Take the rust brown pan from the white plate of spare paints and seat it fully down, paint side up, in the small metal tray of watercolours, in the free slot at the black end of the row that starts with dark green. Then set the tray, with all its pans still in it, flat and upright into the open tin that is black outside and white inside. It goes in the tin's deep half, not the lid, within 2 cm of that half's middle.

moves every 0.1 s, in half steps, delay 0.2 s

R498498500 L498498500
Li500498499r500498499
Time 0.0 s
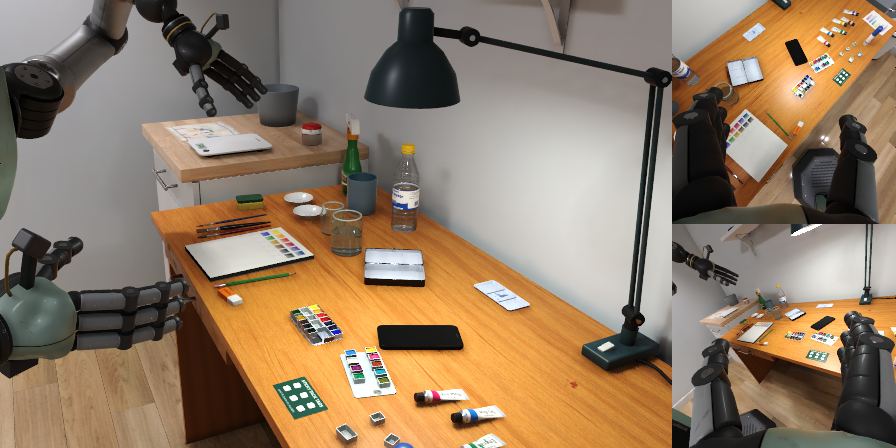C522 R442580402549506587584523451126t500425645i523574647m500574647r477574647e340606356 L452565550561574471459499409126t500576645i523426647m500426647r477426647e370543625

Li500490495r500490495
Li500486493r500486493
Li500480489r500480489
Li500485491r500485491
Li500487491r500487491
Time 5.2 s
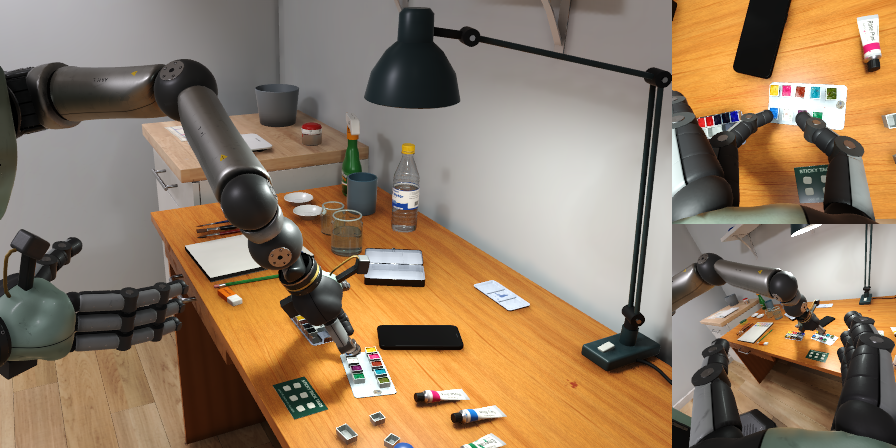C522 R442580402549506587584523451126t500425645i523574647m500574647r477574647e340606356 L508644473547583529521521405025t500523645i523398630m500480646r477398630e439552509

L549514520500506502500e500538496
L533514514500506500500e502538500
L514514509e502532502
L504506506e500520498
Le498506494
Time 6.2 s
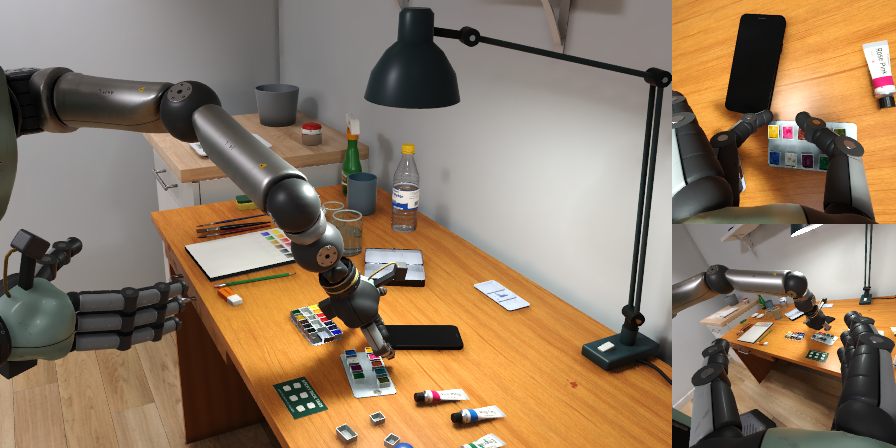C522 R442580402548506587584523451126t500425645i523574647m500574647r477574647e340606356 L521649478547584525514521403025t500523645i523398630m500480646r477398630e440560510

L496508502
L494504502
L492500502
L488498501
L486498501
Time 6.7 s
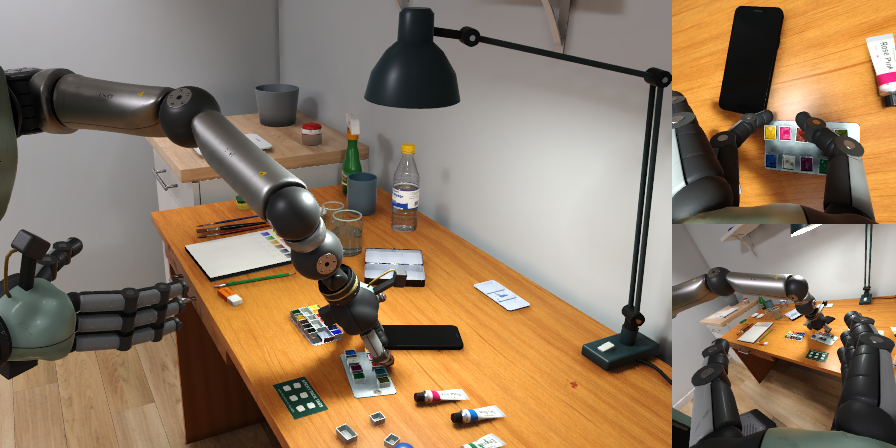C522 R442580402549506587584523451126t500425645i523574647m500574647r477574647e340606356 L521651478547584525514521403025t500523645i523398630m500480646r477398630e440562509

L486498501
L488498503
L490498502
hold
L496486500
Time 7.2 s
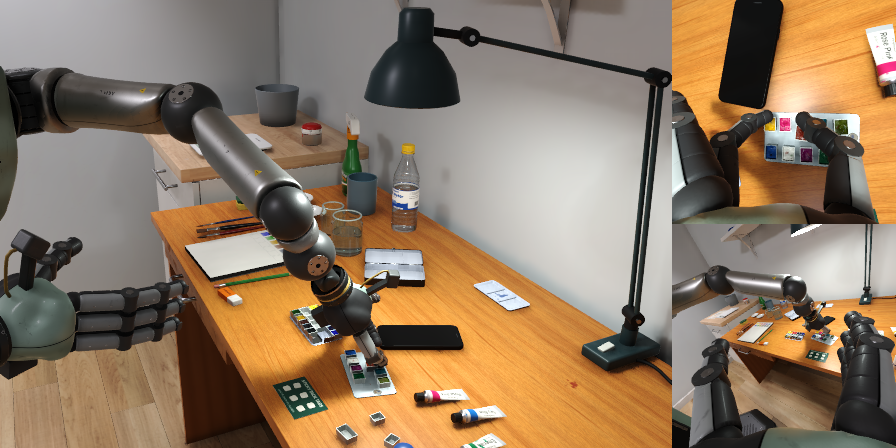C522 R442580402548506587584523451126t500425645i523574647m500574647r477574647e340606356 L518651477547584525514521403025t500523645i523398630m500480646r477398630e441561511

L496476494496500500500
L485482487484496499500
L475494479472494495500
L475502481472494495500
R498498504 L481504487480494497500
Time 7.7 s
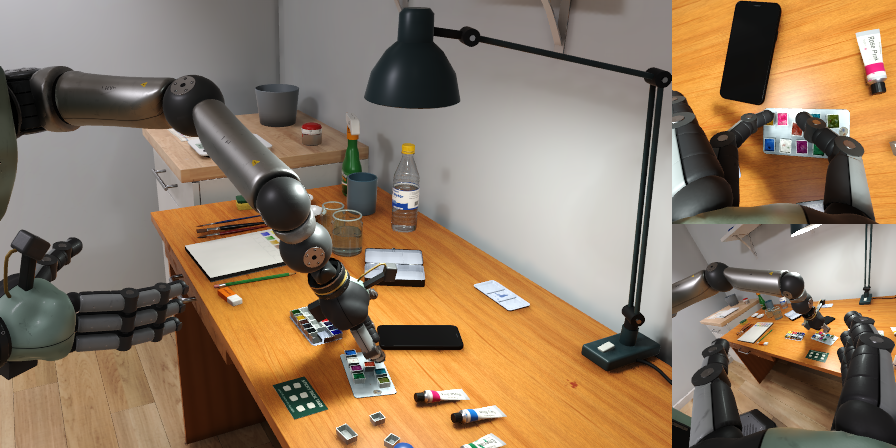C522 R442580402548506587584523452126t500425645i523574647m500574647r477574647e340606356 L516648475547585522515516402025t500523645i523398630m500480646r477398630e442558514

L490502492488496499500
L496500498
hold
hold
hold
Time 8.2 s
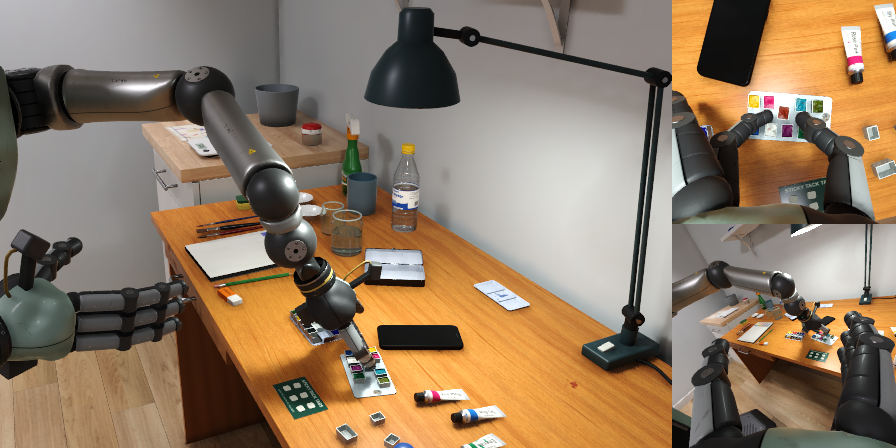C522 R442580402548506587584523451126t500425645i523574647m500574647r477574647e340606356 L513649471549586510520500402025t500523645i523398630m500480646r477398630e444557523

hold
hold
L500496504
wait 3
L496510504500506500500
L496520504500512500500
L498522504
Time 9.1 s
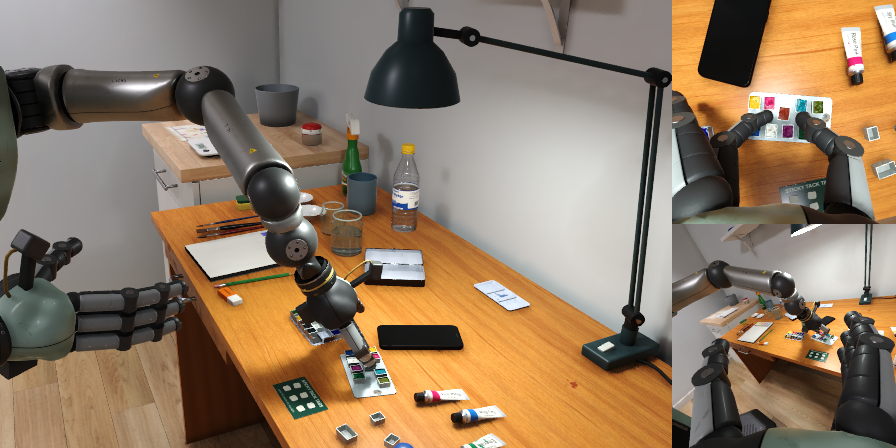C522 R442580402548506587584523451126t500425645i523574647m500574647r477574647e340606356 L513649471549587510520500402025t500523645i523398630m500480646r477398630e444556523

L500518502
Lr500499499
Lr500499499
Lr500499499
hold
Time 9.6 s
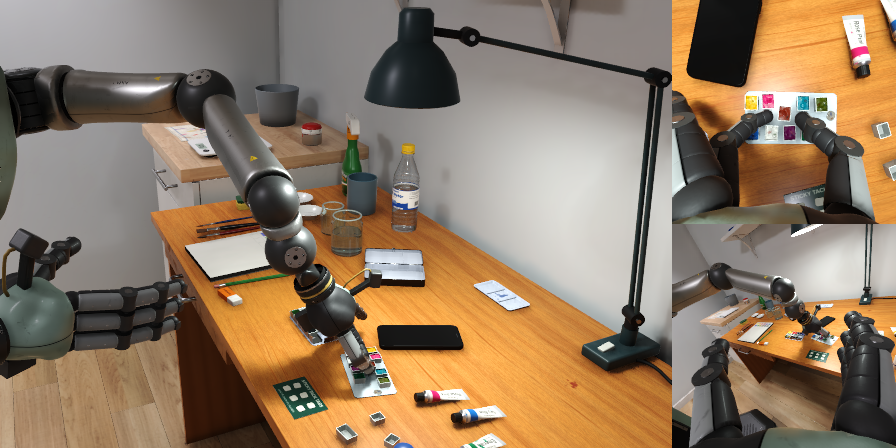C522 R442580402549506587584523451126t500425645i523574647m500574647r477574647e340606356 L513653471550586507514500401024t500522644i523398630m500480646r477396628e444558524

L496504504
Lr500501501
Lr500502502
hold
Lt500497500m500503500r500504503
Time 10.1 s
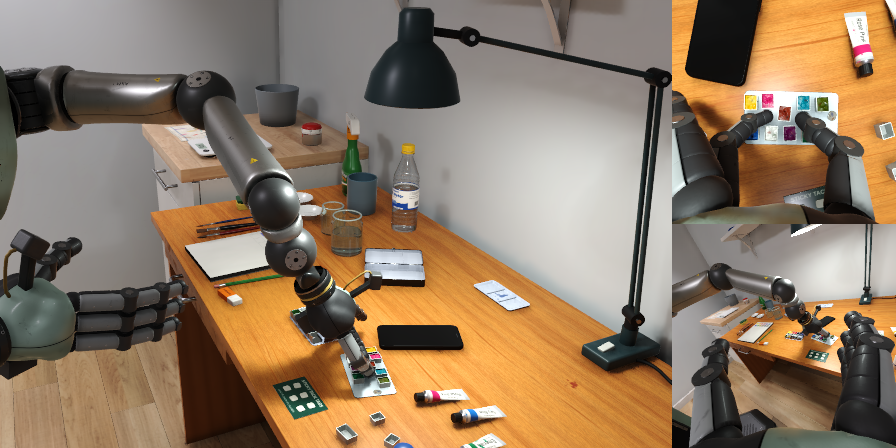C522 R442580402548506587584523451126t500425645i523574647m500574647r477574647e340606356 L513654471549587508514501401025t500522645i523398630m500480646r477394626e444559524

L498502504t500496500m500504500
Lt500496500m500504500r500503503
L500502502t500496500m500504500
Lt500496500m500504500r500501501
Lt500496500
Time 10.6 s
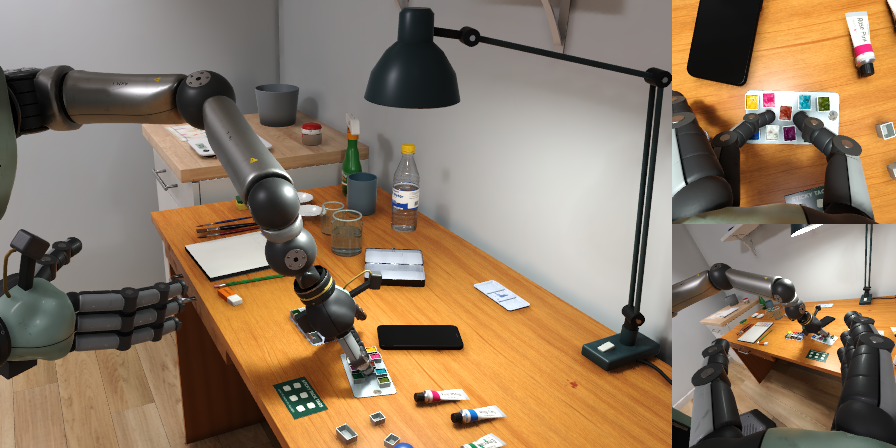C522 R442580402548506587584523451126t500425645i523574647m500574647r477574647e340606356 L513653472549587508515501401020t500520645i523398630m500482646r477396628e444559524

Lt500498500i500501501m500504499r500503503
Li500502502r500505504
Lt500498499i500503503m500504498r500506505
Li500504503m500504499r500506506
Lt500497499
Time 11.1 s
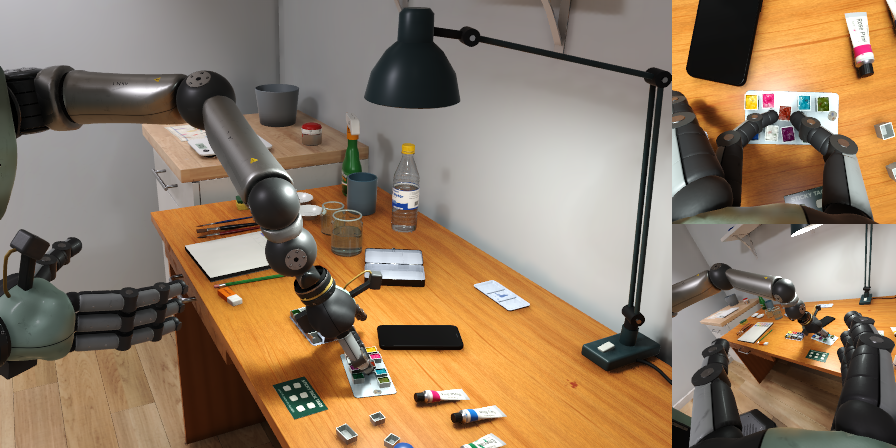C522 R442580402548506587584523451126t500425645i523574647m500574647r477574647e340606356 L513653472549587508515501401013t500517645i523398630m500486646r477396627e444559524

Li500502502
Li500504503m500503499
hold
Li500502501
Li500502501
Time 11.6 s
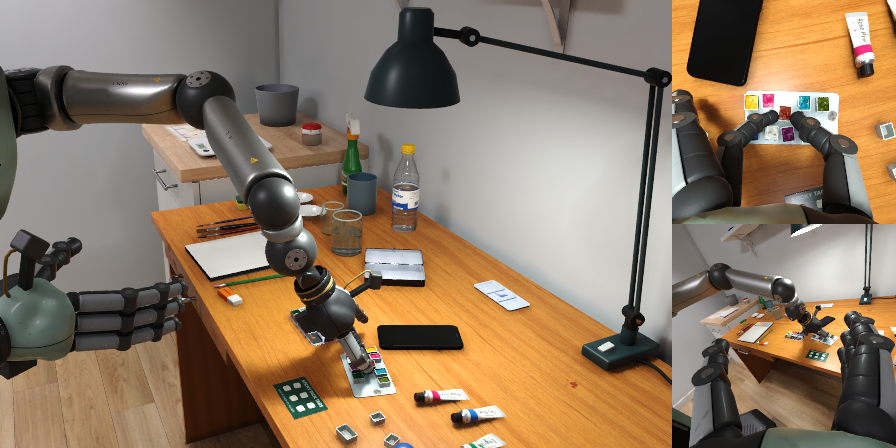C522 R442580402549506587584523451126t500425645i523574647m500574647r477574647e340606356 L513653472549587508515501401012t500516645i523403634m500486646r477396628e444559524

L498500502
L498496502
L500490502
L500484502r500506505
L496476504
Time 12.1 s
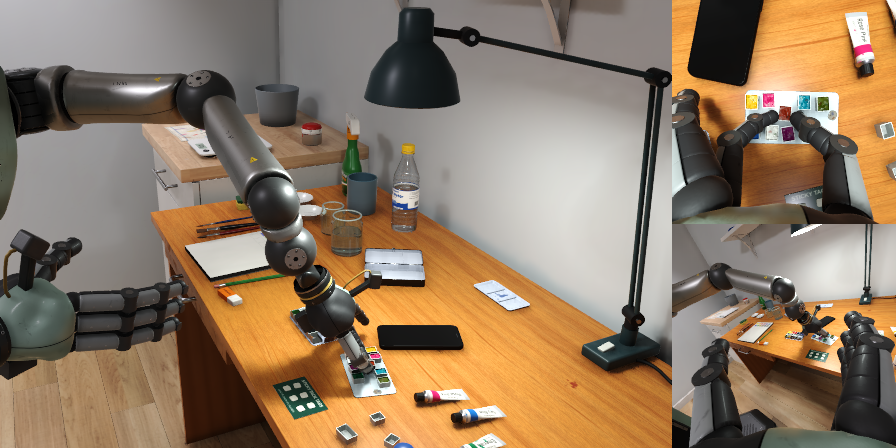C522 R442580402548506587584523451126t500425645i523574647m500574647r477574647e340606356 L513653472549587508515501401012t500516645i523407637m500486646r477397629e444558524

L488468511498498502500r500504503
L481466519500494510500r500504503
L473470527503488522500
L469476531503482528500
L466484534503482530500
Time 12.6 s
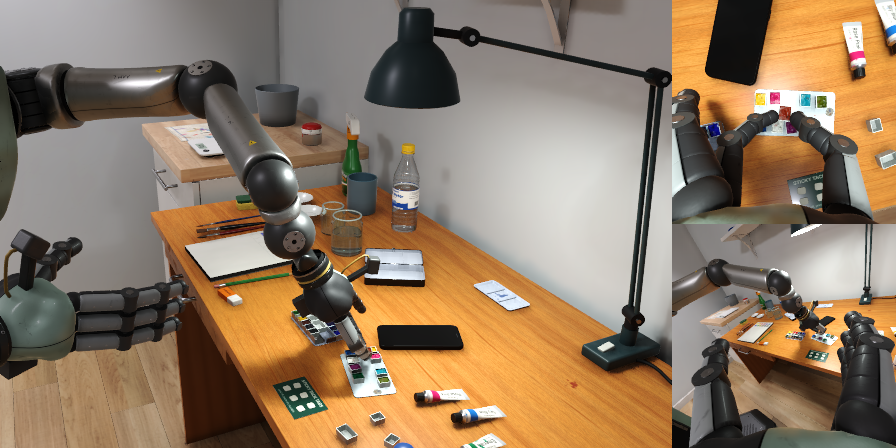C522 R442580402548506587584523451126t500425645i523574647m500574647r477574647e340606356 L511647474546588509516501401012t500516645i523407637m500486646r477404635e444554527

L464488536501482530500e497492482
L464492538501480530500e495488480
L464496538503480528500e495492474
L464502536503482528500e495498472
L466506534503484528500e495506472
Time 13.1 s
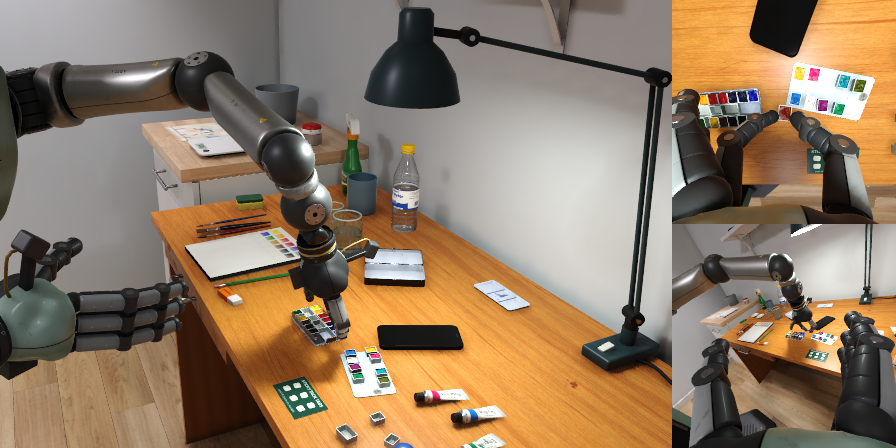C522 R442580402548506587584523451126t500425645i523574647m500574647r477574647e340606356 L501643483519597516532510406012t500516645i523407637m500486646r477406636e444550525

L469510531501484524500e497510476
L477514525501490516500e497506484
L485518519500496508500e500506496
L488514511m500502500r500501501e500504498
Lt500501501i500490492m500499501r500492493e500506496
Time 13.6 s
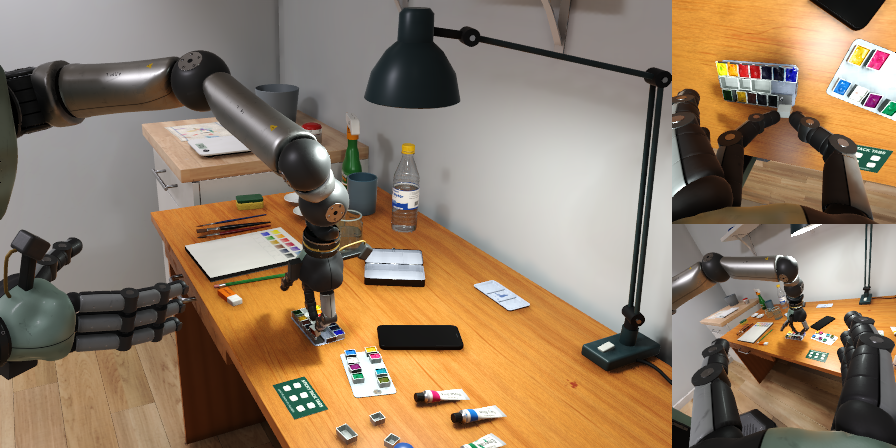C522 R442580402549506587584523451126t500425645i523574647m500574647r477574647e340606356 L493645491494598519542520412008t500515644i523407637m500488646r477406636e443550522

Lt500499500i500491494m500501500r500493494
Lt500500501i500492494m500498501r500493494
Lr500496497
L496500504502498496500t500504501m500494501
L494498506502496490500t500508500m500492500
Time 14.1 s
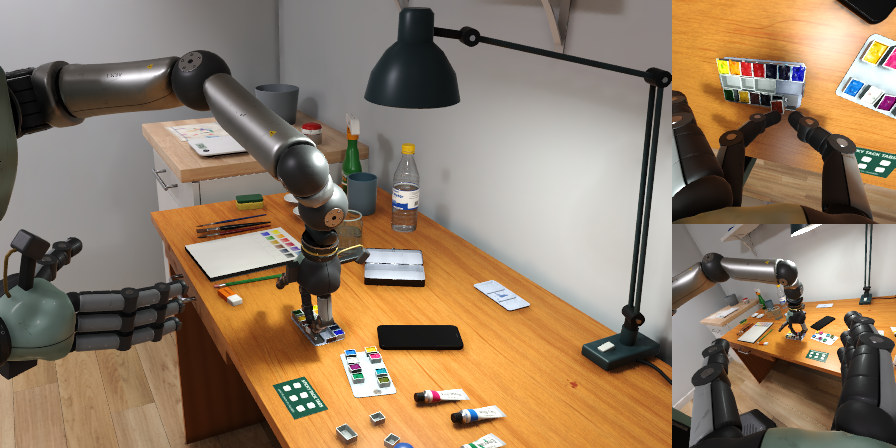C522 R442580402548506587584523451126t500425645i523574647m500574647r477574647e340606356 L491647492493598520542521412007t500514644i523398630m500489646r477400631e443550523

L492496508503494482500m500492500
L491496512503492474500m500495500
L490498510505490470500
L490502508504488468500
L490508506503488470500
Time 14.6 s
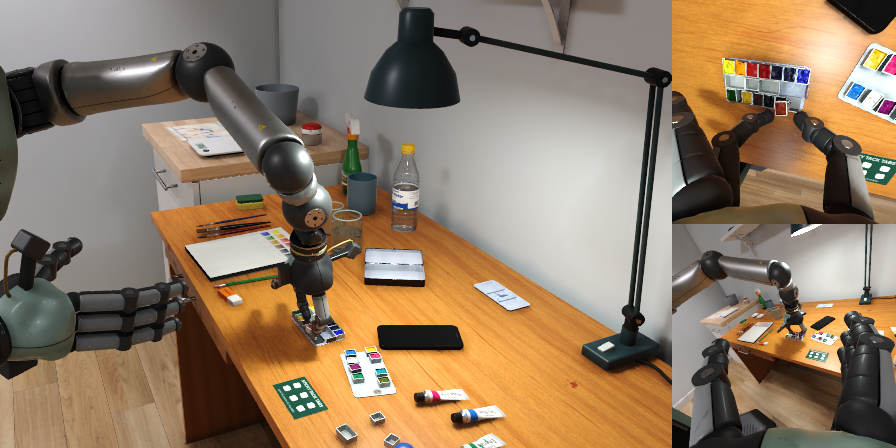C522 R442580402548506587584523452126t500425645i523574647m500574647r477574647e340606356 L490647493505597522549517414023t500521645i523398629m500480647r477397629e444547530

L494510504503490474500
L496512502503494482500
L496510502502498492500
L498506504
hold
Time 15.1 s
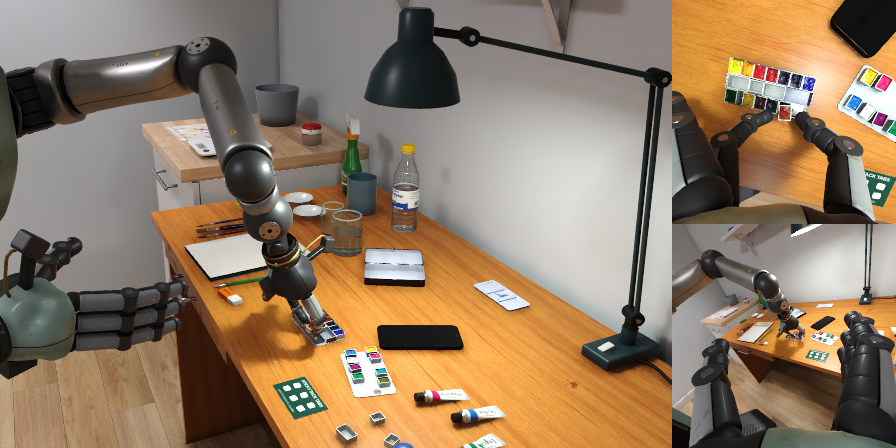C522 R442580402548506587584523451126t500425645i523574647m500574647r477574647e340606356 L489649494527593527559506420025t500522645i523398629m500480647r477397629e444546533

hold
hold
L498502500500498500500
L500504498500496500500
hold
hold
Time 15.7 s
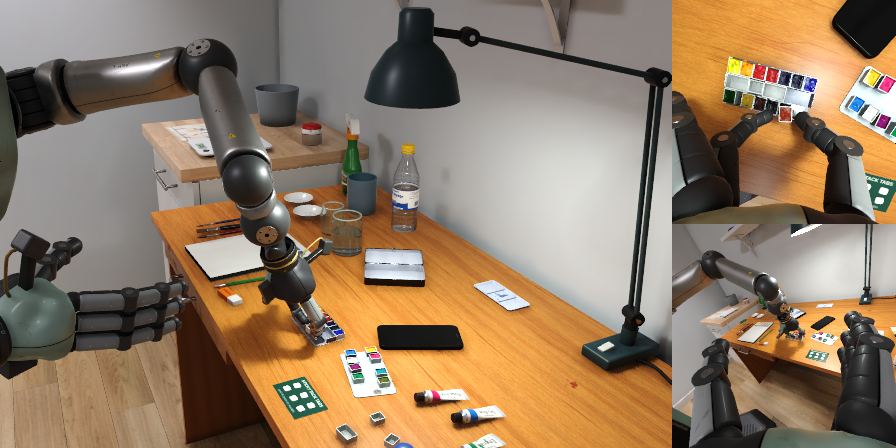C522 R442580402548506587584523451126t500425645i523574647m500574647r477574647e340606356 L489650494527592527560506420025t500522645i523398629m500480647r477397629e444547533

hold
hold
hold
Lt500498500m500502500
Lt500495500m500505500
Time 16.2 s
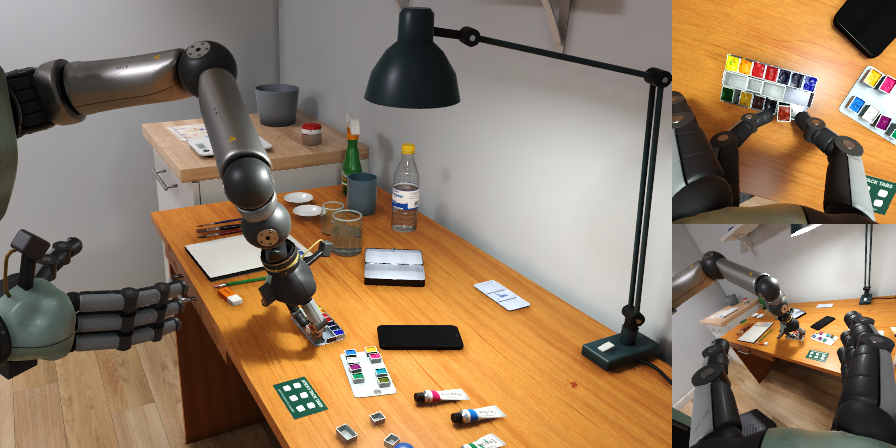C522 R442580402548506587584523451126t500425645i523574647m500574647r477574647e340606356 L489651494527592527561506421025t500522645i523398629m500480647r477397629e444547532

Lm500505500
Lt500495500m500505500
Lt500498500m500502500
L498500502t500497499i500501501m500505498r500502501
Li500503502r500503503
Li500504503m500504499r500504503
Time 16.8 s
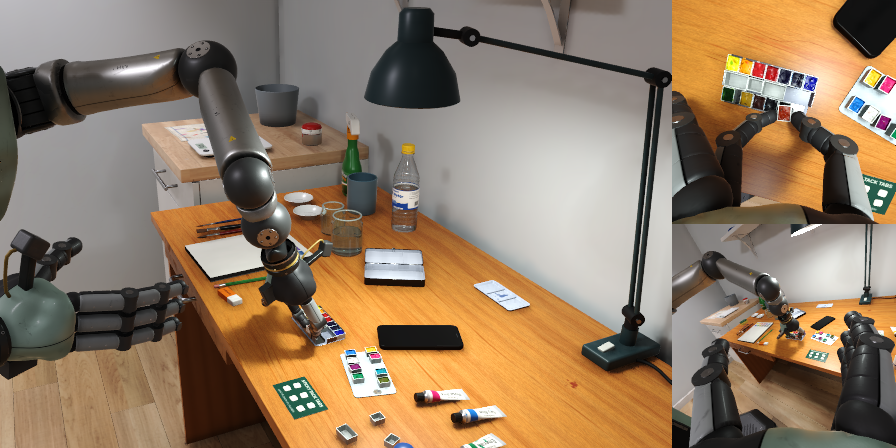C522 R442580402549506587584523451126t500425645i523574647m500574647r477574647e340606356 L489651494527592527561506421015t500517645i523398629m500485647r477397629e444547532

Li500503503r500506505
Li500505504r500505504
Li500505504r500505504
Li500503502
Li500502502
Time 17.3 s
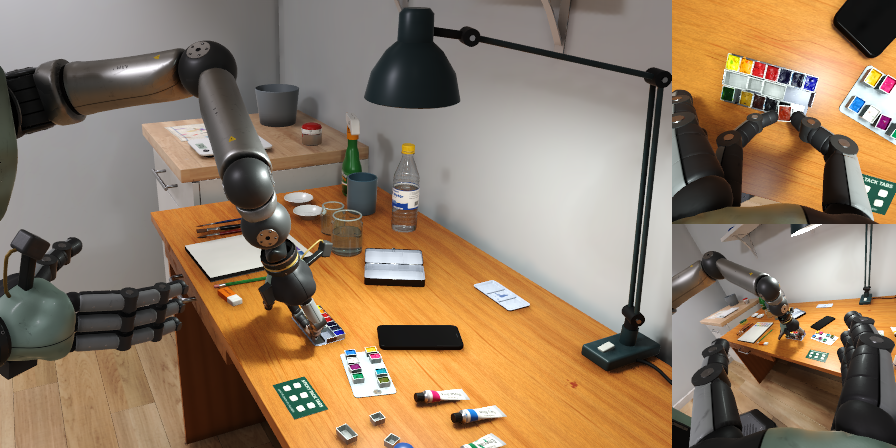C522 R442580402548506587584523451126t500425645i523574647m500574647r477574647e340606356 L489651494527592527561506421013t500516645i523403634m500486646r477404635e444547532

hold
hold
L498494502i500498498
L500488502498500500500
L502486502498502508500
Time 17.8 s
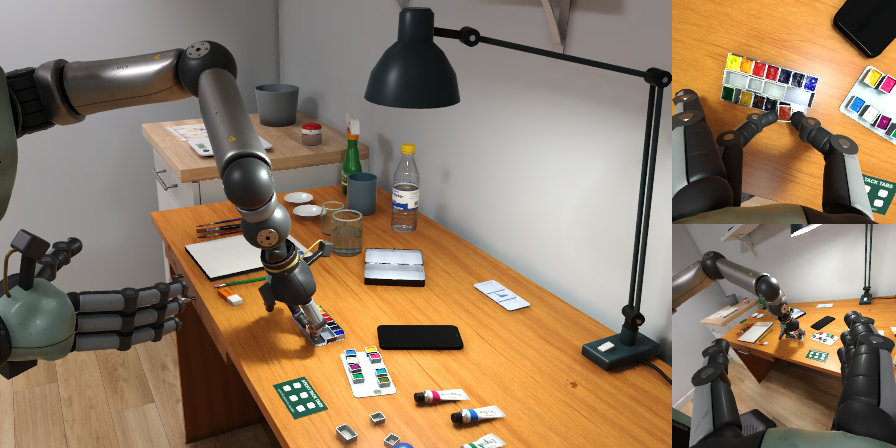C522 R442580402548506587584523451126t500425645i523574647m500574647r477574647e340606356 L489651494527592527561506421013t500516644i523406636m500486646r477407637e444547532

L502488502499504516500
L506488500497508524500
L510488498495510528500
L512490495495512530500
L512496495495512530500
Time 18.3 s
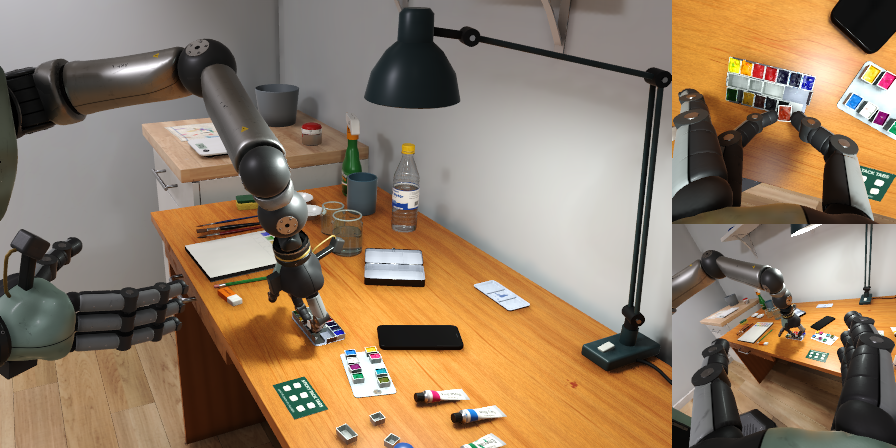C522 R442580402549506587584523451126t500425645i523574647m500574647r477574647e340606356 L490648494514596525556513418013t500516644i523408638m500486646r477407637e444546532

L512502497496510532500
L512504495495510530500e486540415
L508504496497508518500e485534429
L502502498498504508500e488520457
hold
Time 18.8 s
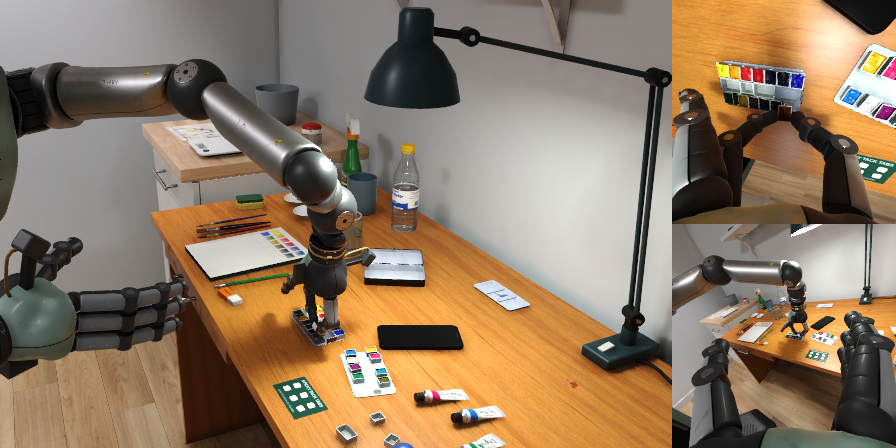C522 R442580402549506587584523451126t500425645i523574647m500574647r477574647e340606356 L493648492490597521543523413013t500516644i523408638m500486646r477407637e442553517

hold
hold
hold
hold
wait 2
L494500502
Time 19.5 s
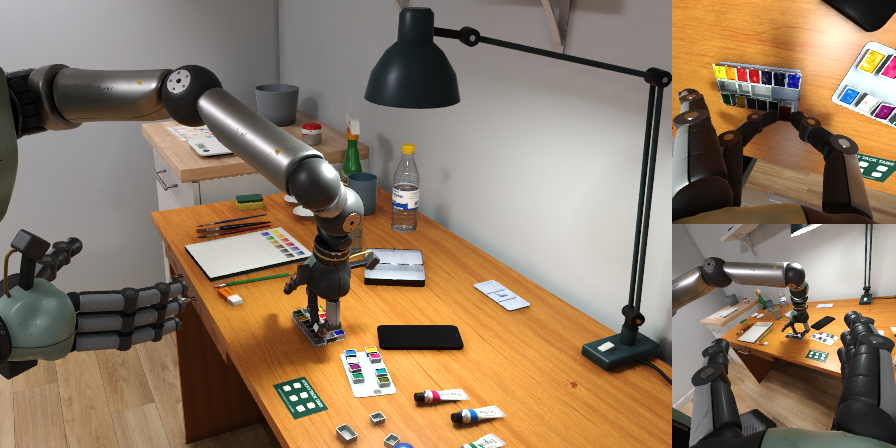C522 R442580402548506587584523451126t500425645i523574647m500574647r477574647e340606356 L494648491487597520541524412013t500516644i523408638m500486646r477407637e441554513

hold
hold
hold
L498502504502498502500
L500504504504494502500
L498508502e493518476
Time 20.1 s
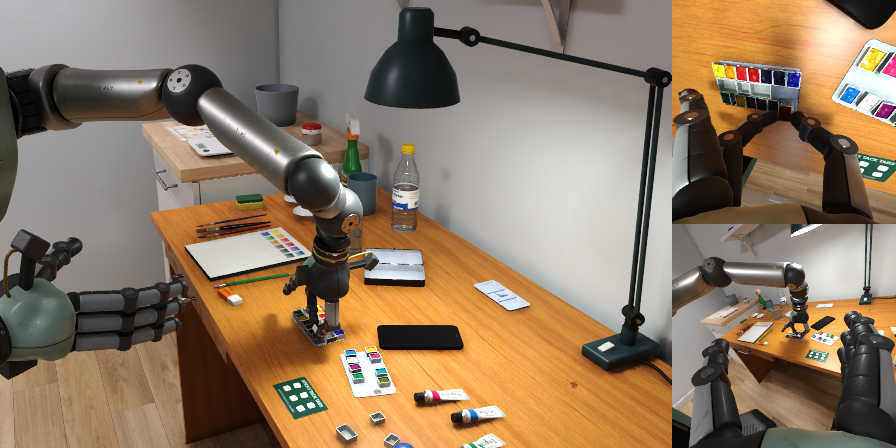C522 R442580402548506587584523451126t500425645i523574647m500574647r477574647e340606356 L494648491487597521541524412013t500516644i523408638m500486646r477407637e441554513

L496510502e500504492
L496508504
L496506506
L496504504
hold
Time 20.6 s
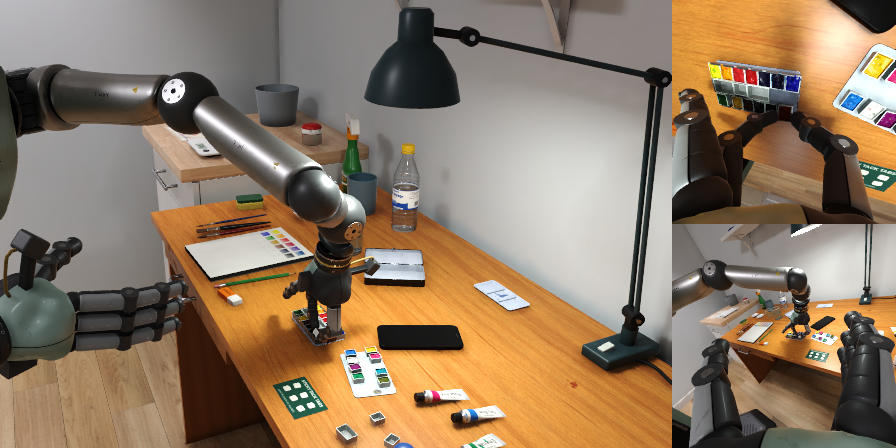C522 R442580402548506587584523451126t500425645i523574647m500574647r477574647e340606356 L494651491486597522543526414013t500516644i523408638m500486646r477407637e440557509

L498500504
L498500506502500498500
L494500504508502490500
L492500500513506481500
L490500500517506477500
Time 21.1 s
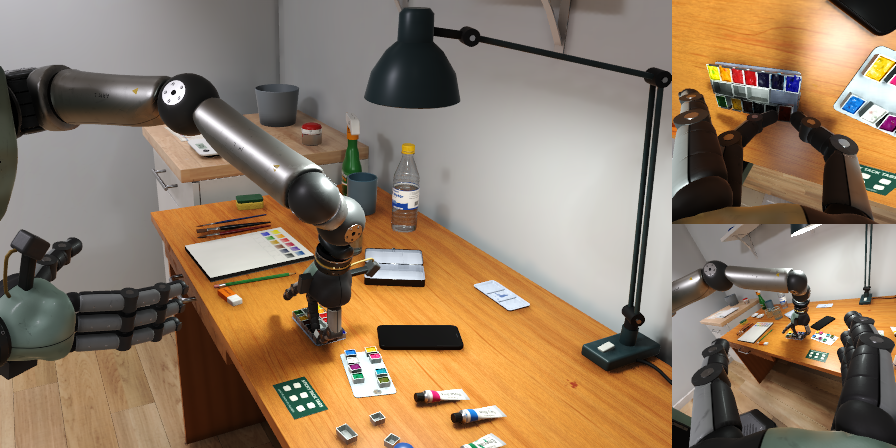C522 R442580402548506587584523451126t500425645i523574647m500574647r477574647e340606356 L494652492487596523543527414013t500516644i523408638m500486646r477407637e440557509

L490502498517506477500
L494500498511504485500
hold
L498500504
hold
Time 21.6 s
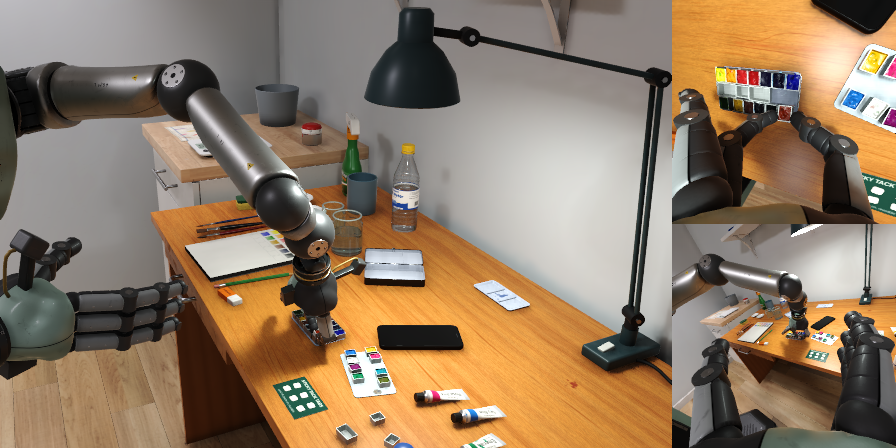C522 R442580402548506587584523451126t500425645i523574647m500574647r477574647e340606356 L493652491505593536544530415013t500516644i523408638m500486647r477407637e440552511

Li500496497m500503499
Lt500499500i500499499m500501500
L498498502t500501500i500499500m500499500
hold
Lt500501500i500499499m500499500
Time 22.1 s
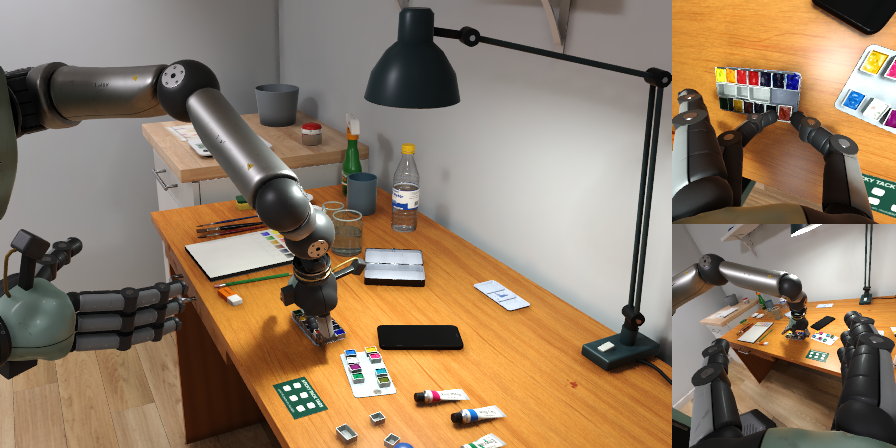C522 R442580402548506587584523451126t500425645i523574647m500574647r477574647e340606356 L493652491504593536544530415013t500516645i523408638m500486647r477407637e440552511

Lt500502500i500501500m500499500
Lt500504500i500502502m500497500
Lt500507500i500498499m500493500r500497498
Lt500510500i500493495m500490500r500494495
Lt500512500i500491493m500488500r500493494
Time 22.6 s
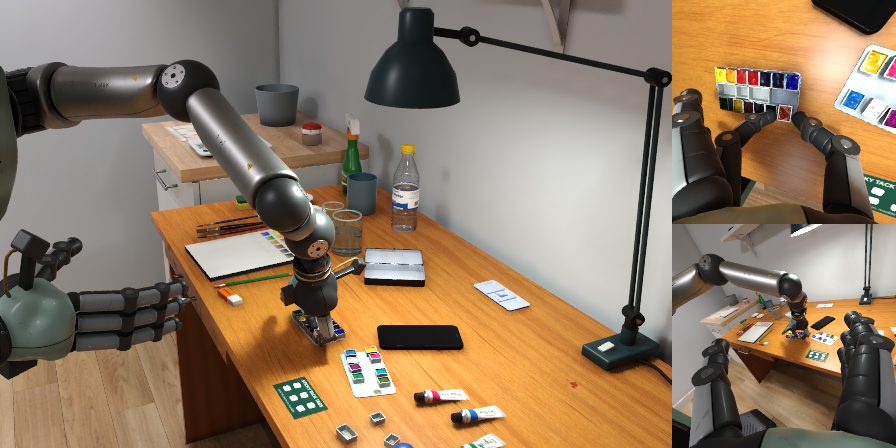C522 R442580402548506587584523451126t500425645i523574647m500574647r477574647e340606356 L493652491504593536544530415017t500519645i523409638m500484647r477407637e440552511

Lt500513500i500494495m500488500
Lt500515500i500495496m500488500r500496497
Lt500519500i500497497m500488500
Lt500523500m500488500r500496496
Lt500527499i500498498m500488500r500497497
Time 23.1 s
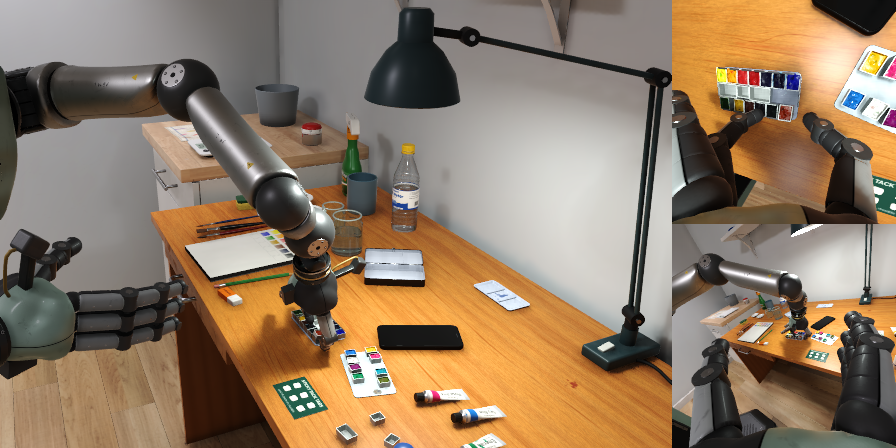C522 R442580402548506587584523451126t500425645i523574647m500574647r477574647e340606356 L493651491504593536544530415049t500533644i523399631m500466647r477402633e440552511

Lt500529498i500496496m500489500r500497497
Lt500527497i500496496r500498498
Lt500524497
Lt500520497
Lt500516498
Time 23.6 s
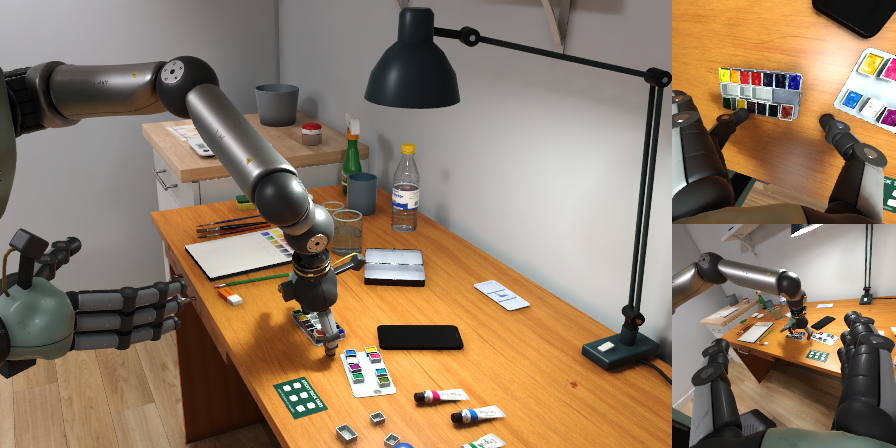C522 R442580402548506587584523451126t500425645i523574647m500574647r477574647e340606357 L493650491505594535544529415084t500553644i523400632m500451647r477398629e440551512

L498510498
L498506498t500511499
L496500500t500508500
L496492502t500505500
L496486504t500501501
